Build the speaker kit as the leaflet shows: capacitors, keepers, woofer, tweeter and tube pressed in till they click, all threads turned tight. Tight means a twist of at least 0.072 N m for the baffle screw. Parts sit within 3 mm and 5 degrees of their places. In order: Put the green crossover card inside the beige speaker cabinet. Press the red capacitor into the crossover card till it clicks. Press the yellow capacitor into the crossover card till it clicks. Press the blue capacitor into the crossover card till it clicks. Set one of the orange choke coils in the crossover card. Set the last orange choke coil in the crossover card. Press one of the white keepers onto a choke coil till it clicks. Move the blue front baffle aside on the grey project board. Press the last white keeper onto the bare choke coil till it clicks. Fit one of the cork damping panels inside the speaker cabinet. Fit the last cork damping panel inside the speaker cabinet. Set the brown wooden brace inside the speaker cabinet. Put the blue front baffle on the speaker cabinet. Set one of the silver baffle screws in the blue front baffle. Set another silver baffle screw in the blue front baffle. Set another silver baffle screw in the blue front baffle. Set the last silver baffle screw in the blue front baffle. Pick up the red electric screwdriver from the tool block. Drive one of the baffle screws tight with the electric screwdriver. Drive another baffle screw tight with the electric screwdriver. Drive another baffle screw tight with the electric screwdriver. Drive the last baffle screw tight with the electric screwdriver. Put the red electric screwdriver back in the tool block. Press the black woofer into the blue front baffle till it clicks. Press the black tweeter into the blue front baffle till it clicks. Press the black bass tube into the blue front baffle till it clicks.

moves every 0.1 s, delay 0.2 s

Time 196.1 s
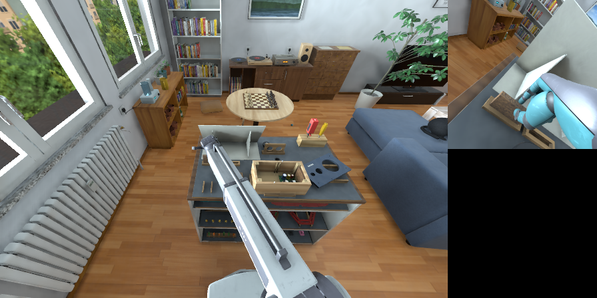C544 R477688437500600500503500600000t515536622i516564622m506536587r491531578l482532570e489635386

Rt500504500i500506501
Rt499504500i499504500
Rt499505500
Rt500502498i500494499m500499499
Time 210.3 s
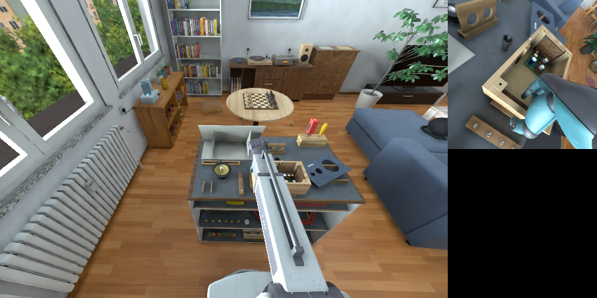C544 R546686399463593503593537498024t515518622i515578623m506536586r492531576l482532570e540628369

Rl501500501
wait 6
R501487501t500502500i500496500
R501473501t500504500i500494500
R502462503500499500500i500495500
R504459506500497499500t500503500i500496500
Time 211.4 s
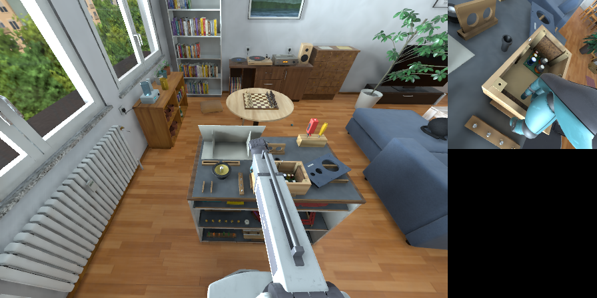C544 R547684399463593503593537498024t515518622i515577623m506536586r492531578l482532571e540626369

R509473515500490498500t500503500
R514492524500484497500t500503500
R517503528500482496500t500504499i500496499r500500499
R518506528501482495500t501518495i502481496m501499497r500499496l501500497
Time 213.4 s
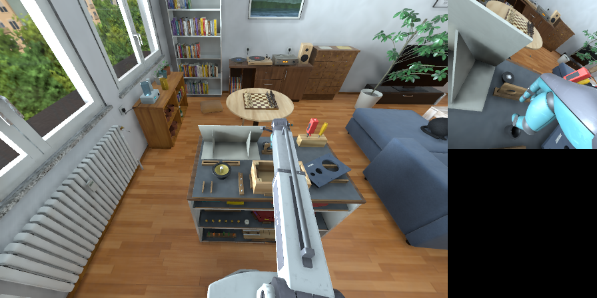C544 R579673447495599491541511591013t515525622i515569623m506537587r492531578l481532571e569620400

R517502525505482499500
R516504523504483499500
R512511516503488500500
R506517509502494500500
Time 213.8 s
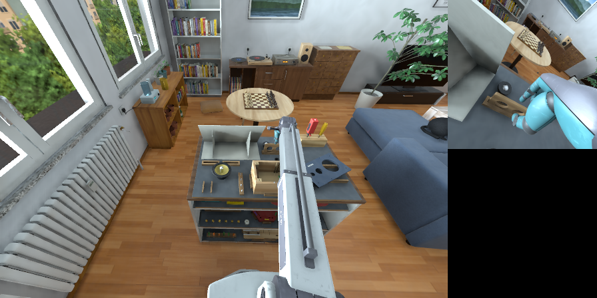C544 R586674458499600496515504599013t515525622i515569623m506537587r492531578l481532571e580622407

R502513504501498500500
R501504501501499500500
hold
hold
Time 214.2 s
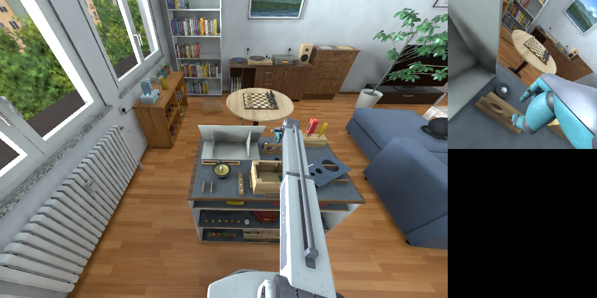C544 R589679463500600499503501600013t515525622i515570623m506537587r492531578l481532571e586627411

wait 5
R500500501
R499500501
hold
R500500500
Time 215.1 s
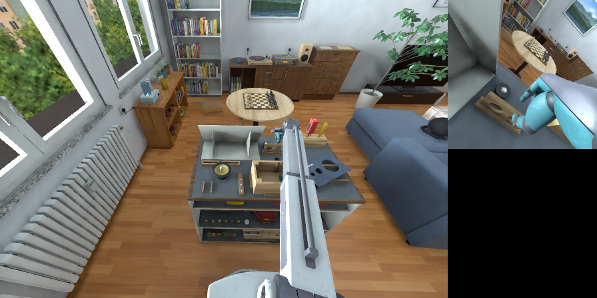C544 R589679463500600499503501600013t515525622i515570623m506537587r492531578l481532571e586628411

hold
R501502500t500503500i500497500
R502511500500501500500t501507498i501493499m500499499r500500499l501500499
R502520501t500503500i500498500l501501500
R502522501501501500500
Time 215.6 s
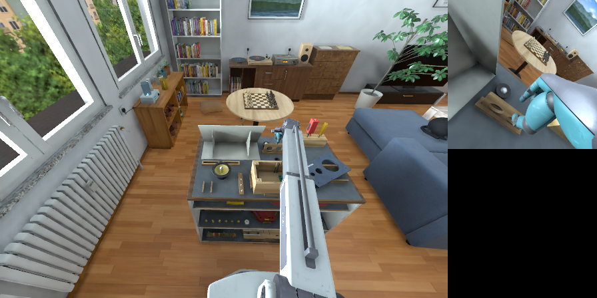C544 R589679463500600499503501600012t515526622i515569623m506537587r492531578l481532571e586628411

R501519501
R500511500m500501501
hold
hold
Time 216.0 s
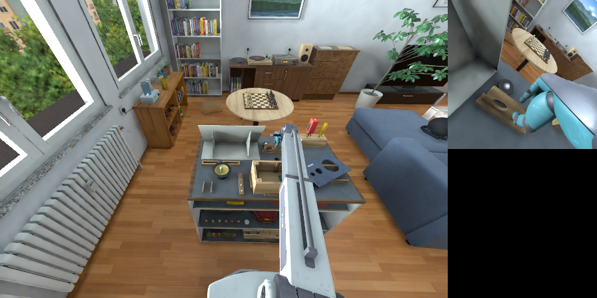C544 R590688463500600500504500600008t515529622i515567623m506536586r492531578l482533570e586635411

Rt500503500i500497500
Rt500506499i500494499
hold
Rt500505500
Ri500501500
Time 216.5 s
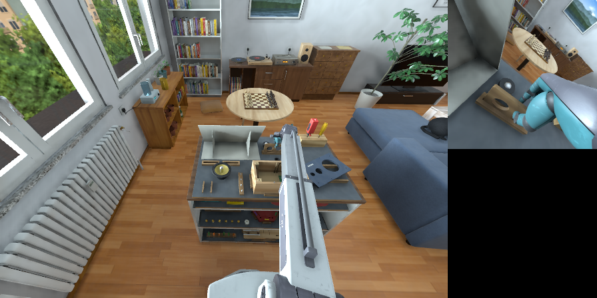C544 R590688463500600500504500600004t515531622i515564623m506537587r492531578l482533570e586636411

Rt500503500
Rt500504500
Rt500504500i500502500
Rt500504500
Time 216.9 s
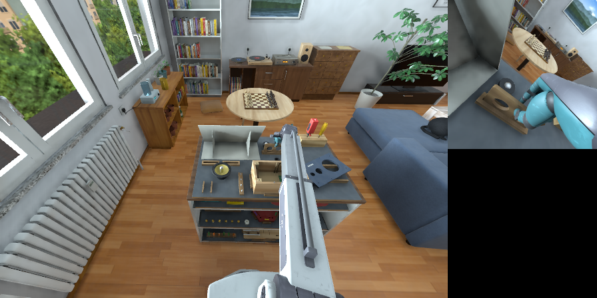C544 R590688463500600500504500600000t515536622i516563622m506537587r492531578l482533570e586636411

Rt500504500i499506501
Rt500505500i499507501
Rt500503498i500502500m500499499
Rt500506497i500495499m500498496r500499497l501499498
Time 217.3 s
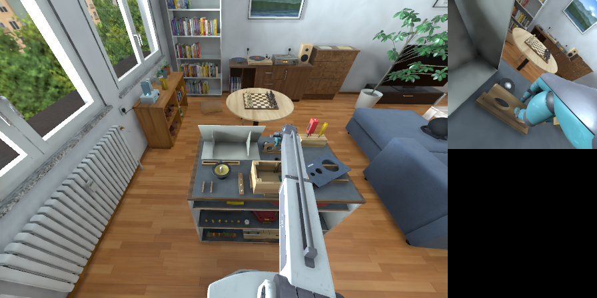C544 R590688463500600500504500600000t515540622i516566622m506537588r492531578l482533570e586636411

Rt499504499i500495499m500499499r499500500l500500501
Rt499502500i500499500l500500501
Rr500501501
Rt500503500
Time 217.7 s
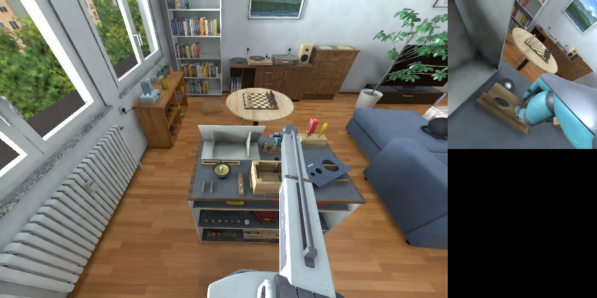C544 R590688463500600500504500600000t516542621i515565622m506537586r492531577l482532569e586636411

Ri500499500
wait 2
Ri500499500
Ri500499500
Ri500498500
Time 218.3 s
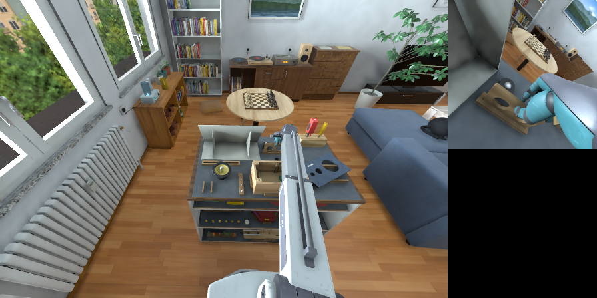C544 R590688463500600500504500600000t515541623i515565622m506537587r492532578l482532571e586636411

Ri501497500
Ri501495499
Ri501495499
Rt500502498i500501500
Rt501511495i501494499m500498498r500499498l501500499
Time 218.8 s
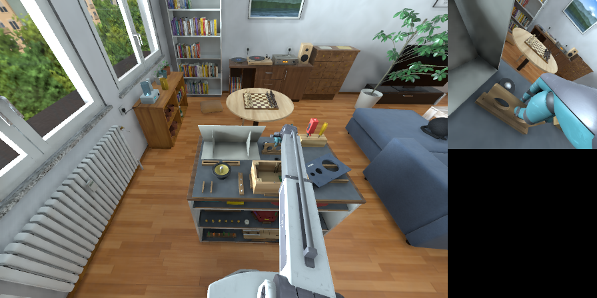C544 R590688463500600500504500600000t515540623i516562622m506537587r492532578l482532571e586636411

Rt502519491i502486496m500498496r500499496l501499496
Rt502522489i503479493m500498496l502499496
Rt502521490m500498496r500499496l502499496
Ri503482494m500498496r500499496l502500496
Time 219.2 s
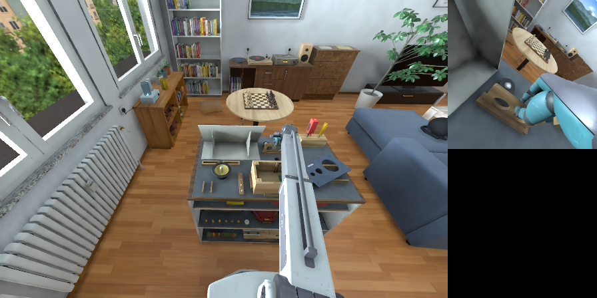C544 R590688463500600500504500600000t516542622i516560622m506537586r492531577l482532569e586636411

Rm500498496r500499496l501499496
Rm501498496r500499496l501499496
Rm501498496r500499496l501499496
R501498500m500498496r500499496
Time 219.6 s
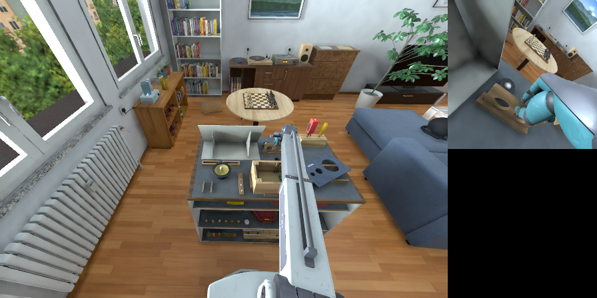C544 R590688463500600500504500600000t516542622i516559622m506536584r492530572l484531563e586636411

R501488500m500498496r500499496
R500476500r500499496l500501499
R499466496500503500500
R499462491500507500500m501499496r500500497l500501499
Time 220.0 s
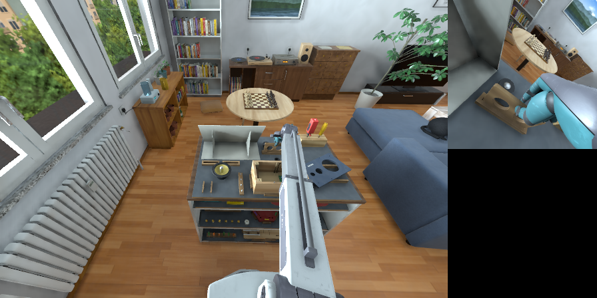C544 R590686463500600500504500600000t516542622i516559622m506536582r492529568l484530559e586634411

R498468483500512500500
R497477477499516500500
R497482474499518500500i503481494m500499496r500500497
R497482474500518500500
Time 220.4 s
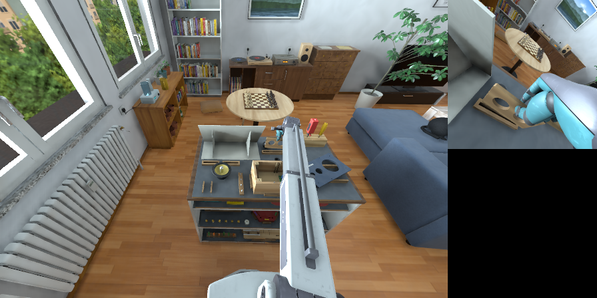C544 R589672459500600500514499599000t516542622i516560622m507536580r492528566l483531557e583622406

R497483474500518500500
R497484474499518499500i503482494m500499496r499501498
R497484474499518499500
R497485474499519500500m500499496
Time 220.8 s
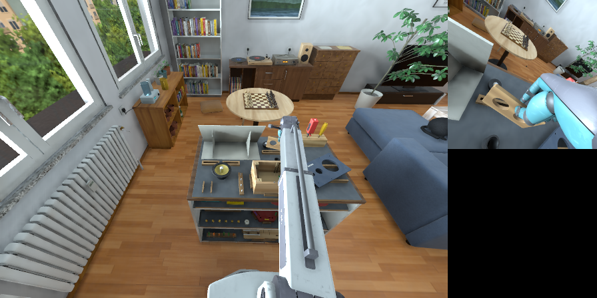C544 R588664448500600500540500592000t516542622i516559622m507535578r493528564l483531557e575615396

R497487474499519500500m500499496
R497488474499518499500
R497490474499518499500m500499497
R497492474500519500500
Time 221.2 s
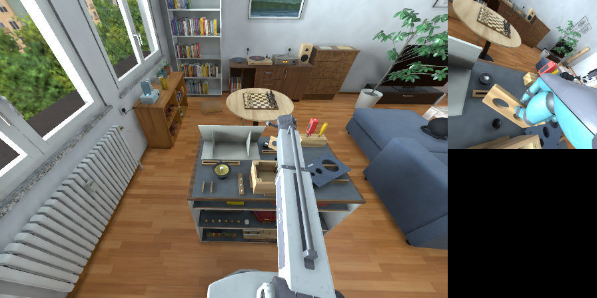C544 R587658436500600500563500577000t516542622i516559622m507534573r492529564l483531557e568610388

R497493474500519500500
R497495474499518500500
R498496474499518500500
R498497474499518500500
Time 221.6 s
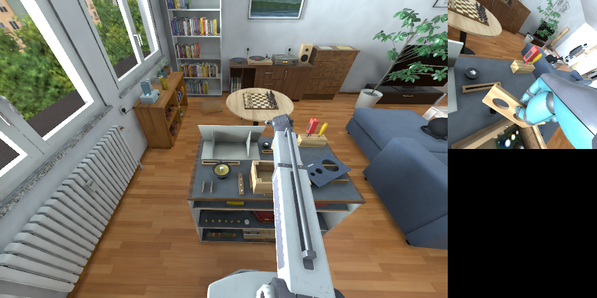C544 R585654425500600500582500557000t515542622i516559622m507533571r492529564l483531557e561607381

R497498474499518500500
R496499474499518500500
R497500474499519500500
R497501475499519500500
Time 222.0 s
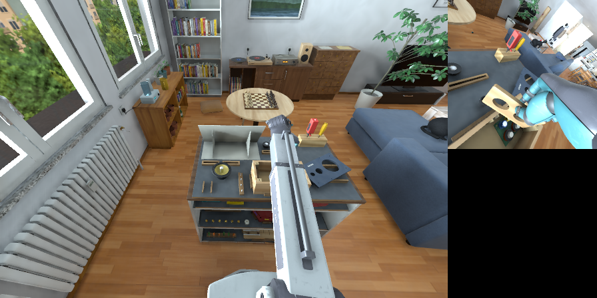C544 R584652413499600500594500533000t515542622i516559622m507533571r492529564l483531557e557605375

R498503476498517500500
R498507478498515500500
R498514486499510500500
R499519494499505500500
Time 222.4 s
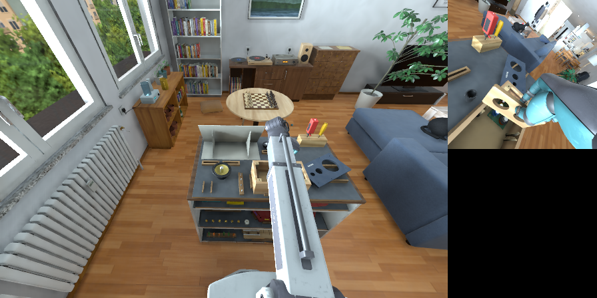C544 R583652404500600500600500510000t515542622i516559622m507533571r492529564l483531557e553605372

R500513498
hold
hold
R501501501
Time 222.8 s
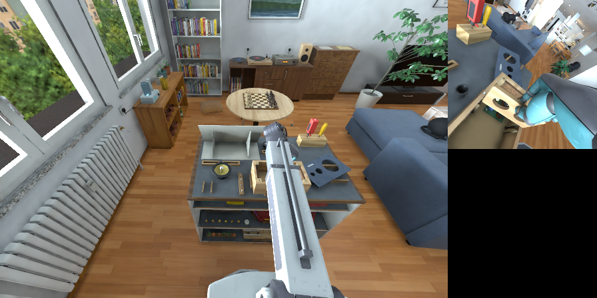C544 R582658398500600499600500497000t515542622i516559622m507533571r492529564l483531557e553610370

hold
hold
hold
hold
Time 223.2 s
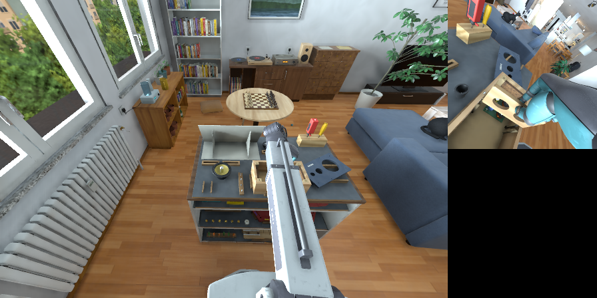C544 R582659398500600499600500497000t515542622i516559622m507533571r492529564l483531557e553611370

hold
Rt502520491
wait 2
R500502502501501500500
R499504502
R499504502501502499500
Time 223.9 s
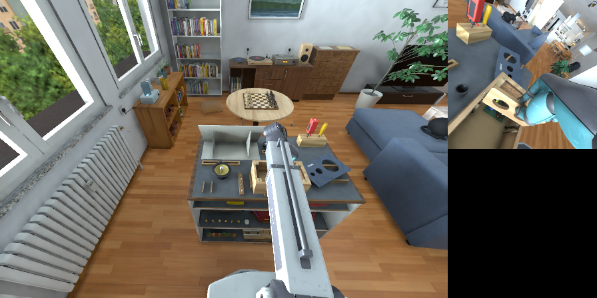C544 R582659398500600499600500497000t515541622i516558622m507533571r492529564l483531557e553611370

R499504502t503521490
R499505502
R500506501
R500506501
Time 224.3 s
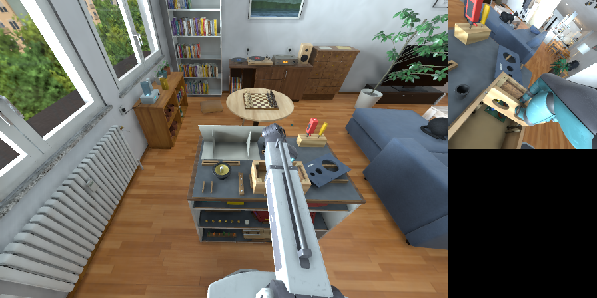C544 R582661399501600500600500495000t515541622i516558622m506533571r492529564l483531557e552612371

R501505500
R501505500
R501505500
R500505501
